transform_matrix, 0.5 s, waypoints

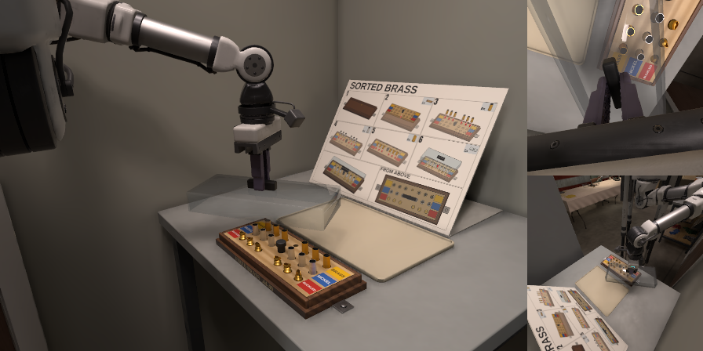R 678 16 117, 0 0 -100, -99 -13 0, 13. Base. Camera 73 -390 374, 79 52 -32, 53 -84 -6
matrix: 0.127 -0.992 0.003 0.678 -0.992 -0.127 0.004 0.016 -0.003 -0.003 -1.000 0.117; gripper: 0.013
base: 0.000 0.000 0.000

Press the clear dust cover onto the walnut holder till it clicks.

matrix: -0.390 -0.921 0.002 0.606 -0.921 0.390 0.000 -0.062 -0.001 -0.001 -1.000 0.102; gripper: 0.000
